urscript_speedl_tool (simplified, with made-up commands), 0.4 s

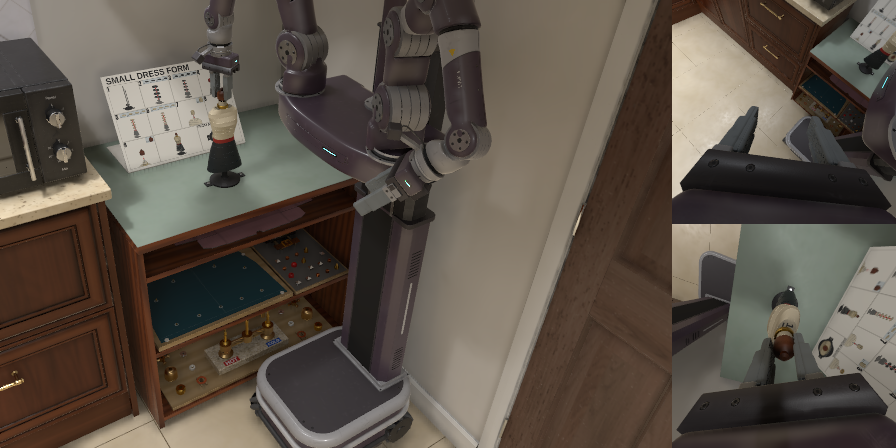R -274 788 1729, 1 100 -1, -92 1 40, 29. L 110 651 1014, -68 70 22, 32 1 95, 69. Base. Camera 1884, 4 58 81, 100 -7 0

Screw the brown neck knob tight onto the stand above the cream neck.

right: speedl(in_tool([-0.001, 0.001, 0.000, 0.00, 0.00, 1.99]), a=5)
right: rq_move(255)
left: speedl(in_tool([0.001, 0.000, 0.001, 0.00, 0.00, 0.00]), a=5)
left: rq_move(67)
set_base([0.000, 0.000, 0.000])
